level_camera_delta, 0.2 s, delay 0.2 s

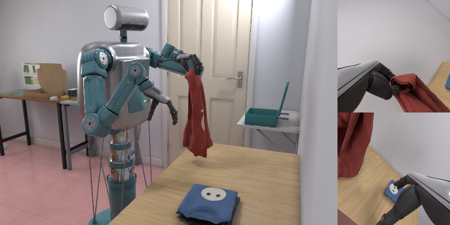R -29 310 1154, 0 100 0, 91 0 -42, 96, tips 15 -12 123, 21 106 124, 4 106 125. L 126 143 1354, 40 81 -42, -56 58 59, 0, tips 17 -42 122, 21 -59 126, 5 -57 124. Base. Camera 580, 0 24 97, 100 0 0

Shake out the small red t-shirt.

R500500500 L486552501510500510499t502476489i498520492m500508496
